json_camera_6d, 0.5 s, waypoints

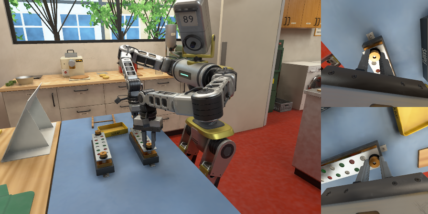R -127 92 1099, 1 95 31, -25 -30 92, 26. L -48 159 900, 2 95 31, -96 -7 26, 26. Base. Camera 513, -1 -95 -31
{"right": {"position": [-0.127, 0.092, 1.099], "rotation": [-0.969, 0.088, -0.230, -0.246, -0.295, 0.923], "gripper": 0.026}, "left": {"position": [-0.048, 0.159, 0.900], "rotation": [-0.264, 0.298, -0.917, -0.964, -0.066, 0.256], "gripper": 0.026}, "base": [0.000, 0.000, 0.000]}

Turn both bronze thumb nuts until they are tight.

{"right": {"position": [-0.128, 0.093, 1.098], "rotation": [-0.726, -0.205, 0.656, 0.687, -0.230, 0.689], "gripper": 0.000}, "left": {"position": [-0.049, 0.160, 0.900], "rotation": [-0.961, 0.099, -0.260, -0.277, -0.287, 0.917], "gripper": 0.000}, "base": [0.000, 0.000, 0.000]}
